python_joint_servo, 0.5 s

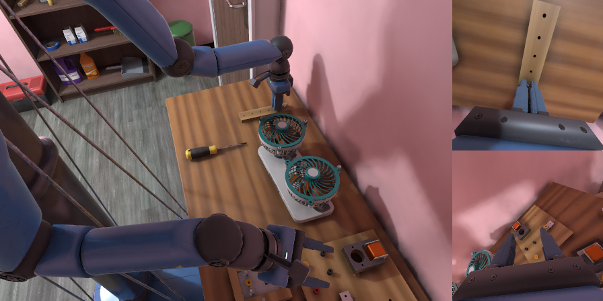R joints 7 -23 122 1 -46 -155, 469 -257 186, 79 -8 -60, -35 -86 -36, 51. L joints 18 20 64 0 -83 -10, 526 356 32, 0 0 -100, -13 99 0, 8. Torso joints 794. Base. Camera 319 -440 768, 1 64 -76, 99 -11 -8
right.servo_j([0.114, -0.398, 2.122, 0.020, -0.802, -2.703])
right.gripper.move(0.051)
left.servo_j([0.306, 0.341, 1.114, 0.002, -1.455, -0.171])
left.gripper.move(0.008)
torso.move(0.794)
base.move(0.000, 0.000, 0.000)

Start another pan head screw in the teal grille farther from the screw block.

left.servo_j([0.306, 0.332, 1.156, 0.002, -1.488, -0.171])
left.gripper.move(0.000)
